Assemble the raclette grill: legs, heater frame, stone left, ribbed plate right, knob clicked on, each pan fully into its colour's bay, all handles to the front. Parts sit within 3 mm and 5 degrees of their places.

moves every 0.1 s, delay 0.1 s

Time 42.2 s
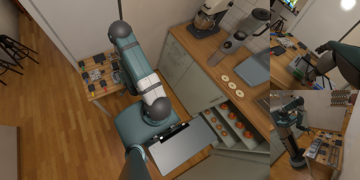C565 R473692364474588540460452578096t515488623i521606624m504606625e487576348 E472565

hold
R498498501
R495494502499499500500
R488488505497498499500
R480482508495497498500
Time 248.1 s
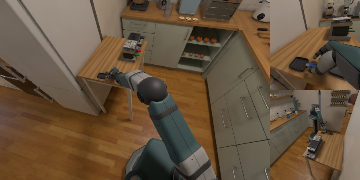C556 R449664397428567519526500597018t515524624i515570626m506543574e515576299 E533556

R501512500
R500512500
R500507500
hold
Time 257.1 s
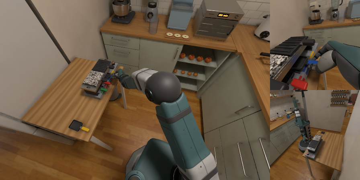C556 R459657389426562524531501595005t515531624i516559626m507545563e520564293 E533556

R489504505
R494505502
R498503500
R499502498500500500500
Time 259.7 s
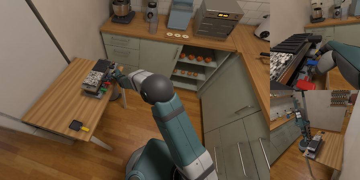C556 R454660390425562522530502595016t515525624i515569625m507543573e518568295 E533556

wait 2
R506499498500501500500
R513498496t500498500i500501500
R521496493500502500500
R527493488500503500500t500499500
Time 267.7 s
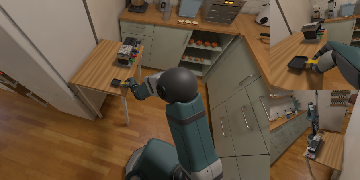C556 R483662375428563531539499592004t515532624i516559625m507544564e528556290 E533556

R554488524501511501500
R559487524501512502500
R559487522501512502500
R553489517501511501500
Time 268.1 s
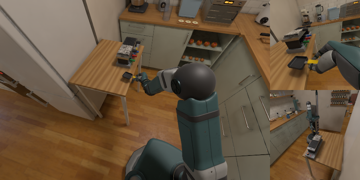C556 R506656385433560543554499584005t515532624i516559625m507545563e537554291 E533556

R544492512501508500500
R532494508501506500500
R520496505501504500500
R510498503
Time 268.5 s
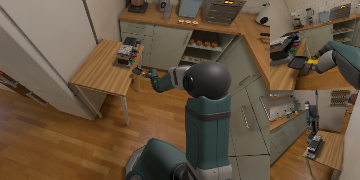C556 R522653390438559551563499578005t515532624i516559625m507545563e545552291 E533556

R504499501500501500500
hold
hold
hold
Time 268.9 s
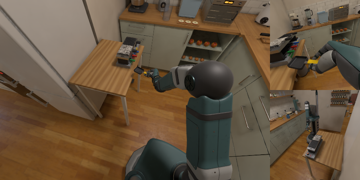C556 R524653391438559552564499577005t515532624i516559625m507545563e546552291 E533556

B504500501
B512500501
B522500502
B531500504
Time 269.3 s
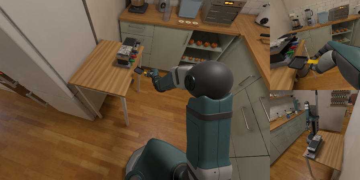C556 R524653391439559552564498577005t515532624i516559625m507545563e545552290 E533556

B539500505
B546500506
B552500507
B558501508
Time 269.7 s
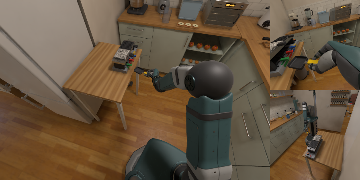C556 R524653391439559552564498577005t515532624i516559625m507545563e544552289 E533556

B563501508
B566501507
B568500506
B570500507
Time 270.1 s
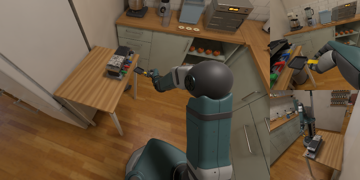C556 R524653391438559552564499577005t515532624i516559625m507545563e544552288 E533556

B570501509
B569501510
B567501507
B563500506
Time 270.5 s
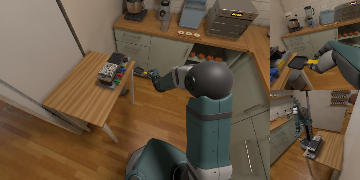C556 R524653391439559552564499577005t515532624i516559625m507545563e544552288 E533556

B558500506
B552500507
B546500507
B540500505
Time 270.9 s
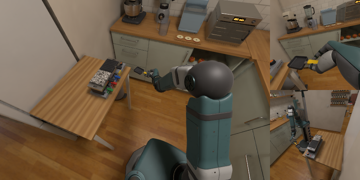C556 R524653391438559552564499577005t515532624i516559625m507545563e544552288 E533556

B532500504
B522500503
B513500502
hold
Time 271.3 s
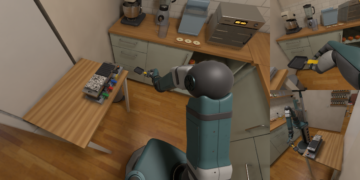C556 R524653390438559552564499577005t515532624i516559625m507545563e545552290 E533556

hold
hold
hold
hold
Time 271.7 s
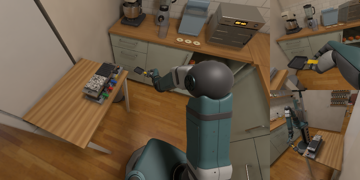C556 R524653391438559552564499577005t515532624i516559625m507545563e546552291 E533556

hold
hold
R496500499500499500500
R490500498500498500500
R480500495500496500500
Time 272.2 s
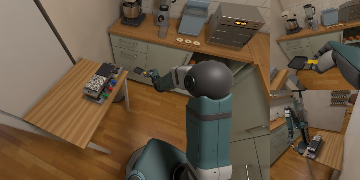C556 R523653390438559551563499578005t515532624i516559625m507545563e545552291 E533556

R470499493500495501500
R460499490500493501500
R452500487500491501500
R451501487500491501500
